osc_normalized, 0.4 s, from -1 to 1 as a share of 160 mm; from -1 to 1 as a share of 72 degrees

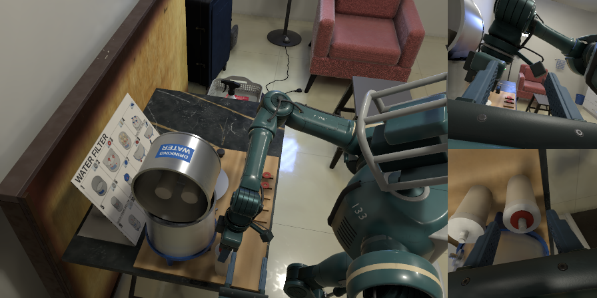R 423 66 880, 21 0 -98, -1 100 0, 62. L 350 157 984, 2 -94 35, -100 -2 0, 62. Base. Camera 333 682 1836, 12 -72 -69, -98 -20 3

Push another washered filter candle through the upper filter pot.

[0.002, 0.000, -0.143, 0.000, 0.000, 0.000, 0.60, 0.000, 0.000, 0.000, 0.000, 0.000, 0.000, -0.13, 0.000, 0.000, 0.000]
